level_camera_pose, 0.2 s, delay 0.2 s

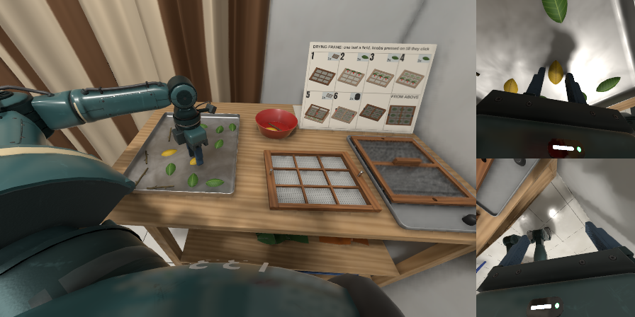R 511 279 58, 0 100 0, 85 0 -53, 110. L -133 390 411, -1 100 -1, 60 0 -80, 40. Base. Head 32 44. Camera 409, 0 70 72, 100 0 0
R628570264500600500585500447110 L467597353499600499560500420040 B500500500 E500500

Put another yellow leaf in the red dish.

L467599353500600499558500418040 E499500
